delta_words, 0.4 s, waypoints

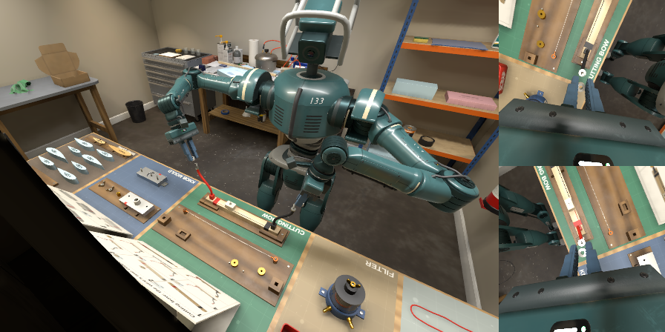R -213 517 716, 34 89 -30, -66 0 -75, 15. L 166 518 491, -25 96 9, 36 0 93, 14. Base. Camera 740, 1 62 79, 100 -1 0

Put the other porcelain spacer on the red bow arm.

R right 4 down 1 near 3 close 15 L left 6 down 1 away 2 tipaway 0 close 14 B500500500
